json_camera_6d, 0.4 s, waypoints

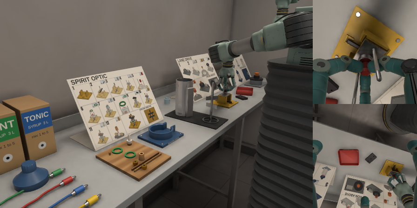R 739 -382 1404, 0 95 31, -79 19 -58, 142, tips 0 -82 147, 71 41 147, -71 41 147. L 423 -80 1417, 2 94 33, -93 13 -33, 10, tips 0 14 132, 11 -5 132, -12 -6 132. Base. Camera 458, -1 -95 -32
{"right": {"position": [0.739, -0.382, 1.404], "rotation": [0.610, 0.247, -0.753, -0.793, 0.195, -0.578], "gripper": 0.142, "thumb": [0.000, -0.082, 0.147], "index": [0.071, 0.041, 0.147], "middle": [-0.071, 0.041, 0.147]}, "left": {"position": [0.423, -0.080, 1.417], "rotation": [0.354, 0.303, -0.885, -0.935, 0.133, -0.329], "gripper": 0.010, "thumb": [0.000, 0.014, 0.132], "index": [0.011, -0.005, 0.132], "middle": [-0.012, -0.006, 0.132]}, "base": [0.000, 0.000, 0.000]}

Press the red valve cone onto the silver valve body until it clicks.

{"right": {"position": [0.739, -0.382, 1.403], "rotation": [0.610, 0.247, -0.753, -0.793, 0.195, -0.578], "gripper": 0.142, "thumb": [0.000, -0.082, 0.147], "index": [0.071, 0.041, 0.147], "middle": [-0.071, 0.041, 0.147]}, "left": {"position": [0.424, -0.082, 1.416], "rotation": [0.354, 0.302, -0.885, -0.935, 0.134, -0.328], "gripper": 0.000, "thumb": [-0.001, 0.002, 0.124], "index": [-0.003, 0.003, 0.120], "middle": [0.005, 0.005, 0.117]}, "base": [0.000, 0.000, 0.000]}
